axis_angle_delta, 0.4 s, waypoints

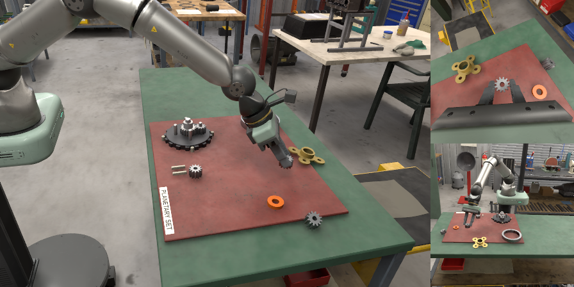R 734 -337 75, 54 -21 -82, -36 -93 0, 32. Camera 401 -926 525, 21 82 -54, 97 -23 4

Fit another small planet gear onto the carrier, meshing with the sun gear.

position: -10.6 10.5 2.0; rotation: 0.12 0.07 0.99 2.4; gripper: 2.2
